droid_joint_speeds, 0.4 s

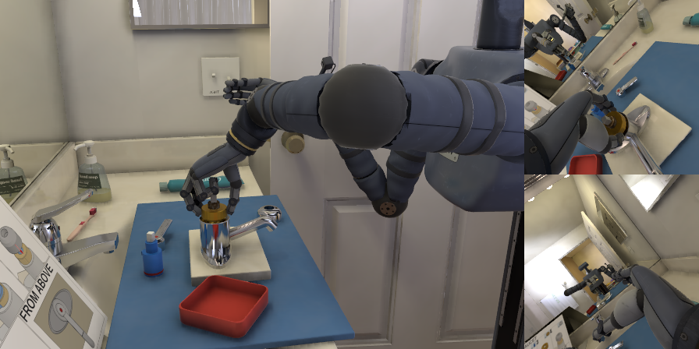R joints 7 14 19 141 43 -53 64, 494 -228 289, 62 78 -5, 75 -58 30, 96, tips 15 -12 123, 21 106 124, 4 106 125, -13 107 122, -28 104 102. L joints 100 26 -102 104 62 -69 78, 559 27 117, -1 -1 -100, -99 15 1, 42, tips 17 -20 124, 24 -76 126, 7 -78 125, -10 -41 57, -22 -42 51. Torso joints 621. Base. Camera 493 870 453, -2 -95 -31, -100 3 -1

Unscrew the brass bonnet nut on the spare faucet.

[0.00, 0.00, 0.00, 0.00, 0.00, 0.00, 0.00, 0.00, 0.000, 0.000, 0.000, 0.000, 0.000, 0.000, 0.000, 0.000, 0.000, 0.000, 0.000, 0.000, 0.000, 0.000, 0.000, -0.06, -0.63, 0.05, -0.58, 0.31, -1.23, 1.68, 0.73, 0.000, 0.000, 0.000, 0.000, 0.000, 0.000, 0.000, 0.000, 0.000, -0.002, -0.003, -0.003, 0.000, 0.000, 0.000, 0.001, 0.000, 0.000, 0.000]
